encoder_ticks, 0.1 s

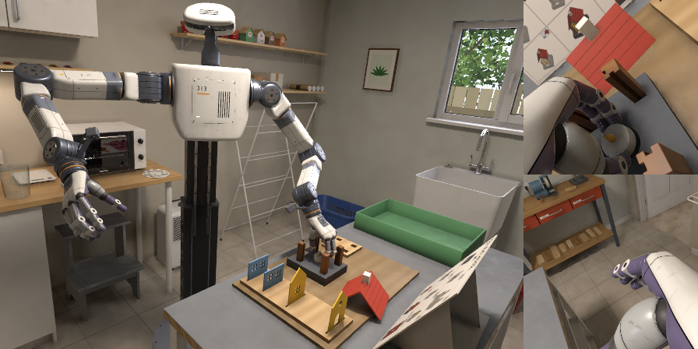R joints 96 75 -122 100 -119 5 -90, 599 -332 1170, 29 71 -64, 93 -37 0, 96, tips 15 -12 123, 21 106 124, 4 106 125, -13 107 122, -28 104 102. L joints -1 44 -31 105 1 -63 70, 453 323 910, 0 0 -100, -90 -43 0, 31, tips 15 -23 124, 24 -69 125, 6 -69 125, -10 -42 56, -22 -42 51. Torso joints 927. Base. Camera 1392 -275 1515, -89 34 -29, 34 94 7
3135,2897,661,3190,688,2107,1029,96,15,-12,123,21,106,124,4,106,125,-13,107,122,-28,104,102,2036,2544,1698,3244,2060,1326,2843,31,15,-23,124,24,-69,125,6,-69,125,-10,-42,56,-22,-42,51,927,0,0,2048

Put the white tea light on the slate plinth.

3135,2896,661,3190,688,2107,1029,96,15,-12,123,21,106,124,4,106,125,-13,107,122,-28,104,102,2036,2542,1699,3236,2066,1336,2842,16,16,-31,123,23,-65,125,7,-64,124,-10,-42,56,-21,-41,51,927,0,0,2048
